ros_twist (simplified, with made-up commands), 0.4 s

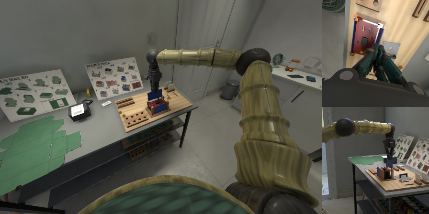R 789 -170 178, 0 0 -100, 98 22 0, 2. Camera 130 -24 619, 71 -21 -67, -28 -96 0

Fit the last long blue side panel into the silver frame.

twist: {linear: {x: -0.001, y: 0.000, z: -0.029}, angular: {x: 0.00, y: 0.00, z: 0.00}}
gripper: {position: 0.000}
